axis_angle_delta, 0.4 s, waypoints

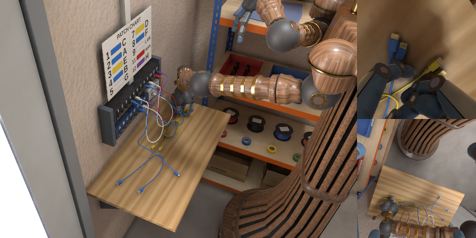R 356 -166 592, -19 14 -97, 43 90 5, 195, tips 0 -118 175, 118 0 175, 0 125 171, -125 0 171. L 676 -171 18, 0 -2 -100, -7 -100 2, 0, tips 0 -21 148, 19 0 179, 0 24 105, -19 -1 179. Base. Camera 266 1226 1254, 22 -72 -66, -94 -34 5

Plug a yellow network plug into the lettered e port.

right position: 0.0 0.0 0.0; thumb: 0.0 -0.1 0.0; index: 0.0 0.0 0.0; middle: 0.0 0.0 0.0; ring: 0.0 0.0 0.0
left position: -0.7 -1.9 -0.1; rotation: -0.99 0.01 -0.14 0.1; thumb: 0.0 -0.5 -0.8; index: 0.4 0.2 0.1; middle: 0.0 0.2 0.6; ring: -0.2 0.3 0.1
base: 0.0 0.0 0.0
